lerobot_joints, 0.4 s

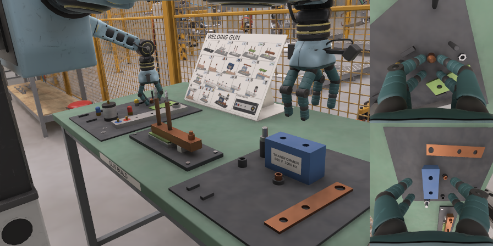R joints 77 77 -84 105 -95 84 27, 442 -383 166, 0 0 -100, -100 -1 0, 71, tips 18 -44 131, 19 44 131, -19 44 131, -19 -44 131. L joints 73 55 -102 65 -88 62 -19, 512 424 15, 0 0 -100, 87 -50 0, 19, tips 19 18 131, 19 -18 131, -19 -18 131, -19 19 131. Torso joints 804. Base. Camera -129 -778 381, 52 79 -33, 81 -58 -9
{"right_j1.pos": 76.7, "right_j2.pos": 77.2, "right_j3.pos": -83.5, "right_j4.pos": 104.7, "right_j5.pos": -94.8, "right_j6.pos": 84.2, "right_j7.pos": 26.8, "right_grip.pos": 64, "right_thumb_x.pos": 18.3, "right_thumb_y.pos": -43.7, "right_thumb_z.pos": 131.1, "right_index_x.pos": 18.6, "right_index_y.pos": 43.7, "right_index_z.pos": 131.4, "right_middle_x.pos": -18.6, "right_middle_y.pos": 43.9, "right_middle_z.pos": 131.3, "right_ring_x.pos": -18.6, "right_ring_y.pos": -43.9, "right_ring_z.pos": 131.2, "left_j1.pos": 72.6, "left_j2.pos": 55.3, "left_j3.pos": -101.7, "left_j4.pos": 65.2, "left_j5.pos": -88.3, "left_j6.pos": 61.9, "left_j7.pos": -19.4, "left_grip.pos": 17, "left_thumb_x.pos": 18.5, "left_thumb_y.pos": 17.6, "left_thumb_z.pos": 131.2, "left_index_x.pos": 18.6, "left_index_y.pos": -17.7, "left_index_z.pos": 131.1, "left_middle_x.pos": -18.6, "left_middle_y.pos": -17.8, "left_middle_z.pos": 131.0, "left_ring_x.pos": -18.6, "left_ring_y.pos": 18.6, "left_ring_z.pos": 130.8, "t1.pos": 803.7, "forward.pos": 0.0, "left.pos": 0.0, "turn_left.pos": 0.0}

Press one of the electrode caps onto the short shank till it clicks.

{"right_j1.pos": 76.7, "right_j2.pos": 77.2, "right_j3.pos": -83.5, "right_j4.pos": 104.7, "right_j5.pos": -94.8, "right_j6.pos": 84.2, "right_j7.pos": 26.8, "right_grip.pos": 64, "right_thumb_x.pos": 18.4, "right_thumb_y.pos": -43.9, "right_thumb_z.pos": 131.1, "right_index_x.pos": 18.6, "right_index_y.pos": 44.0, "right_index_z.pos": 131.4, "right_middle_x.pos": -18.6, "right_middle_y.pos": 44.5, "right_middle_z.pos": 130.9, "right_ring_x.pos": -18.6, "right_ring_y.pos": -44.5, "right_ring_z.pos": 131.1, "left_j1.pos": 72.6, "left_j2.pos": 55.3, "left_j3.pos": -101.7, "left_j4.pos": 65.2, "left_j5.pos": -88.3, "left_j6.pos": 61.9, "left_j7.pos": -19.5, "left_grip.pos": 9, "left_thumb_x.pos": 18.5, "left_thumb_y.pos": 14.0, "left_thumb_z.pos": 131.3, "left_index_x.pos": 18.6, "left_index_y.pos": -14.5, "left_index_z.pos": 131.2, "left_middle_x.pos": -18.6, "left_middle_y.pos": -10.3, "left_middle_z.pos": 131.0, "left_ring_x.pos": -18.6, "left_ring_y.pos": 12.6, "left_ring_z.pos": 130.8, "t1.pos": 803.7, "forward.pos": 0.0, "left.pos": -0.1, "turn_left.pos": 0.0}
